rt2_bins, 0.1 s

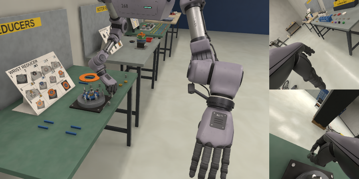R 27 -191 69, 0 -1 -100, 2 100 -1, 1, tips 13 35 124, 21 58 125, 5 43 69, -11 40 61, -27 37 56. L 592 425 300, 0 0 -100, -100 0 0, 96, tips 15 12 123, 26 -105 124, 5 -106 125, -16 -106 122, -40 -102 103. Base. Camera 1010 416 692, -81 -36 -46, -42 91 3

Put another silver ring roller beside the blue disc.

0 134 121 141 128 128 119 255 128 128 128 128 128 128 128 128 128 128 128 128 128 128 128 128 128 128 128 128 128 0 128 128 128 128 128 128 128 128 128 128 128 128 128 128 128 128 128 128
